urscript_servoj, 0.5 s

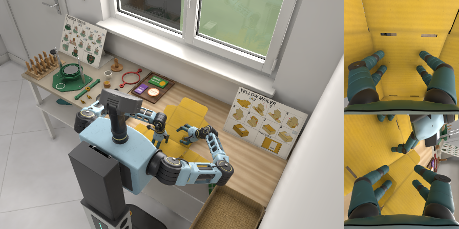R joints 57 42 -76 84 -64 50 128, 503 -49 87, 2 79 -62, 33 58 75, 50, tips 19 -33 131, 19 33 131, -19 32 131, -19 -31 130. L joints 63 25 -90 97 -115 82 74, 412 47 17, 0 0 -100, 100 0 0, 70, tips 18 44 131, 19 -43 131, -19 -42 131, -19 43 131. Torso joints 681. Base. Camera -531 -607 1492, 59 36 -72, 55 -84 3
servoj([0.9913, 0.7329, -1.3261, 1.4691, -1.1218, 0.8732, 2.2335]) # right
rq_move(142) # right
set_thumb([0.019, -0.033, 0.131]) # right
set_index([0.019, 0.033, 0.131]) # right
set_middle([-0.019, 0.032, 0.131]) # right
set_ring([-0.019, -0.031, 0.130]) # right
servoj([1.1068, 0.4428, -1.5736, 1.6948, -2.0151, 1.4255, 1.2851]) # left
rq_move(95) # left
set_thumb([0.018, 0.044, 0.131]) # left
set_index([0.019, -0.043, 0.131]) # left
set_middle([-0.019, -0.042, 0.131]) # left
set_ring([-0.019, 0.043, 0.131]) # left
set_torso([0.681])
set_base([0.000, 0.000, 0.0000])

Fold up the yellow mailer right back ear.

servoj([0.9651, 0.9849, -1.2714, 1.5878, -1.0582, 0.9886, 2.0863]) # right
rq_move(141) # right
set_middle([-0.019, 0.033, 0.131]) # right
set_ring([-0.019, -0.033, 0.131]) # right
servoj([1.0985, 0.4383, -1.5809, 1.6803, -2.0230, 1.4156, 1.2829]) # left
rq_move(101) # left
set_thumb([0.018, 0.042, 0.131]) # left
set_index([0.019, -0.042, 0.132]) # left
set_middle([-0.019, -0.041, 0.132]) # left
set_ring([-0.019, 0.045, 0.131]) # left
set_base([0.000, 0.000, -0.0002])
